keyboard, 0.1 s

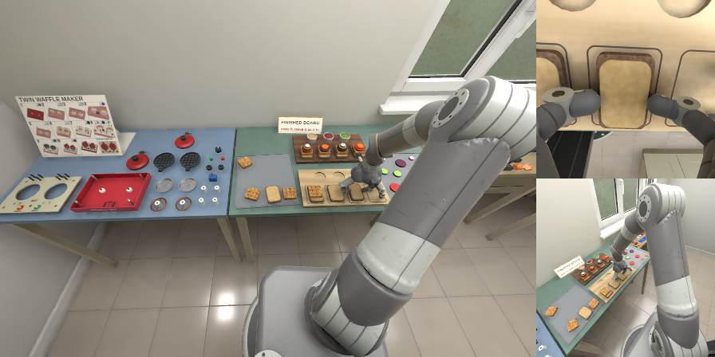R 395 744 501, 4 100 0, 100 -4 4, 45, tips 0 -37 159, 30 103 172, 0 31 160, -30 103 172. Base. Camera 778, 0 79 61, 100 0 0

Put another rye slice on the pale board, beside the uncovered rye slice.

> x15 index 0 -1 1 middle 0 2 1 ring 0 -1 0
